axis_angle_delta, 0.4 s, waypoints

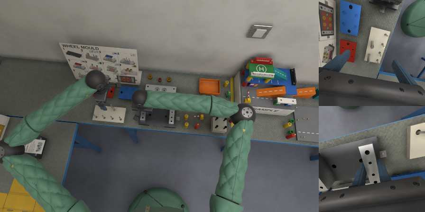R 685 83 69, 0 -1 -100, 10 99 -1, 28. L 716 271 201, 0 0 -100, -99 10 0, 110. Base. Camera 280 -7 1248, 35 0 -94, 0 -100 0

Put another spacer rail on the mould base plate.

right position: 0.0 0.0 -0.5; gripper: 0.0
left position: 0.0 0.0 0.0; rotation: 1.00 0.02 0.00 0.1
